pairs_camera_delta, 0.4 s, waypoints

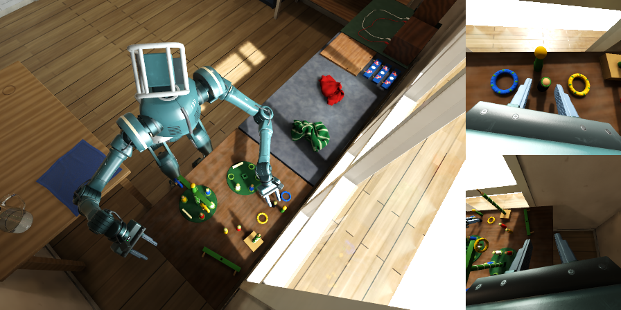R -305 345 925, 54 63 55, -50 77 -39, 46. L 211 238 1312, 31 82 47, -85 47 -26, 46. Base. Camera 1322, 4 -43 -90

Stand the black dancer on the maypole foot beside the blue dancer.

R: rotation rx=+0.0 ry=+0.1 rz=+0.0 | L: position x=+5 y=+16 z=+9 rotation rx=-0.5 ry=+0.0 rz=+0.5
